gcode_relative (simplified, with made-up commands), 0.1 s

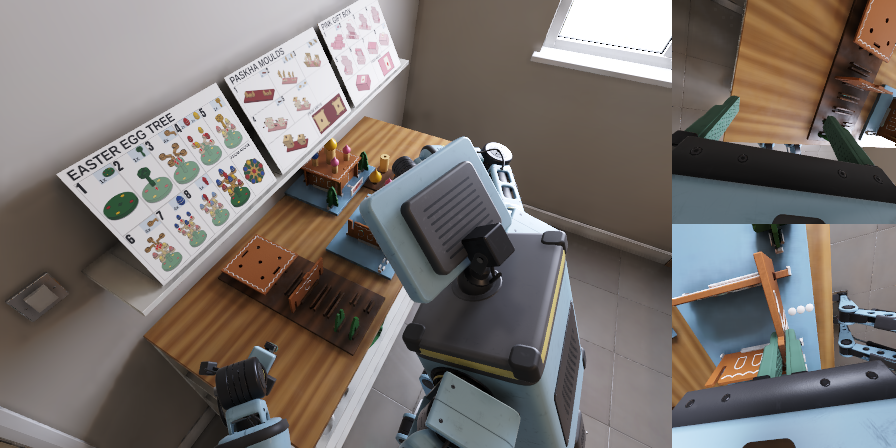R 413 -331 964, 0 0 -100, -100 -1 0, 7. L 463 343 1039, 26 -31 -91, 5 -94 33, 110. Base. Camera 154 500 1858, 36 -57 -74, -86 -51 -1

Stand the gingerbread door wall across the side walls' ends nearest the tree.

T1 G91 G1 X0.0 Y-0.1 Z-7.2 A0.0 B0.0 C0.0 S5.4
